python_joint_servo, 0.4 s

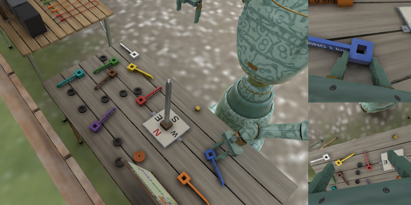R joints 161 70 -133 131 153 -113 91, 326 -311 1141, 0 0 -100, 0 100 0, 110. L joints 59 39 -105 87 0 -38 -76, 529 170 732, 69 -27 -67, -37 -93 0, 43. Torso joints 340. Base. Camera 1069 414 1871, -35 -47 -81, -79 61 -1
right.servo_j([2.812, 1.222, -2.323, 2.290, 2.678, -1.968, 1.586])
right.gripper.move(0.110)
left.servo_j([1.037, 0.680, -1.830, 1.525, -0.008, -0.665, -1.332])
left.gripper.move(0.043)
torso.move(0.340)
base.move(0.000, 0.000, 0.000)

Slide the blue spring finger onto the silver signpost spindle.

right.servo_j([2.561, 1.211, -2.145, 2.148, 2.555, -1.967, 1.346])
left.servo_j([1.185, 0.764, -1.895, 1.721, 0.157, -0.751, -1.376])
left.gripper.move(0.033)
torso.move(0.341)
